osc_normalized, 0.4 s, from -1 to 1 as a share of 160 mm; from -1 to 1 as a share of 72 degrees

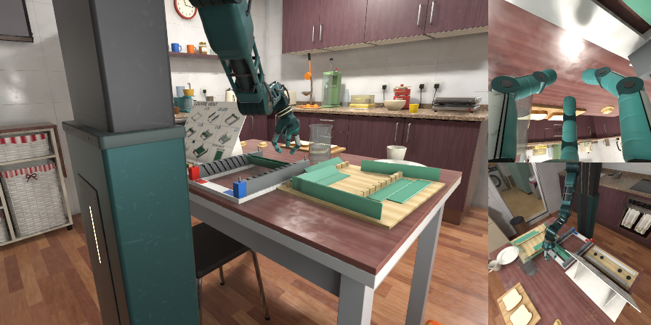R 608 265 78, 33 30 -89, -7 95 29, 38, tips 0 -27 153, 23 13 153, -24 14 153. Base. Camera -252 -448 322, 64 73 -26, 75 -66 -2

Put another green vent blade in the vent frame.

[0.032, -0.259, 0.009, -0.223, 0.082, 0.307, 0.48, 0.000, 0.000, 0.000, 0.000, 0.000, 0.000, 0.000, 0.000, 0.000, 0.000, 0.000, 0.000]
